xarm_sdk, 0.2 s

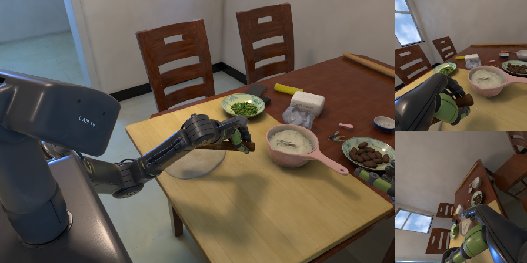R 557 -147 1093, 7 100 7, 95 -4 -32, 96, tips 15 -12 123, 21 106 124, 4 106 125, -13 107 122, -28 104 102. L 569 227 903, 49 -21 -85, -68 -70 -22, 22, tips 16 -27 124, 20 -64 125, 4 -64 125, -13 -61 122, -27 -61 109. Camera 54 -341 1498, 42 69 -58, 85 -53 -2
right.set_servo_cartesian([557.4, -147.2, 1093.3, -77.5, -71.2, -15.8])
right.set_gripper_position(850)
right.move_thumb(14.9, -12.0, 123.1)
right.move_index(21.1, 105.6, 124.2)
right.move_middle(3.9, 106.3, 125.3)
right.move_ring(-12.5, 106.7, 121.6)
right.move_little(-28.1, 104.4, 102.2)
left.set_servo_cartesian([569.2, 227.2, 903.3, -165.6, -29.1, -51.3])
left.set_gripper_position(196)
left.move_thumb(16.3, -26.8, 124.1)
left.move_index(20.2, -64.1, 125.4)
left.move_middle(4.1, -63.8, 125.1)
left.move_ring(-12.6, -60.8, 121.6)
left.move_little(-27.3, -61.3, 109.1)

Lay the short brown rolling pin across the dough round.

right.set_servo_cartesian([557.4, -147.2, 1093.5, -77.5, -71.2, -15.8])
left.set_servo_cartesian([567.1, 277.0, 897.1, -165.6, -28.4, -44.3])
left.set_gripper_position(68)
left.move_thumb(15.7, -58.9, 111.1)
left.move_index(20.2, -45.8, 119.2)
left.move_middle(4.8, -54.5, 121.0)
left.move_ring(-12.5, -56.2, 120.2)
left.move_little(-27.7, -60.3, 108.5)
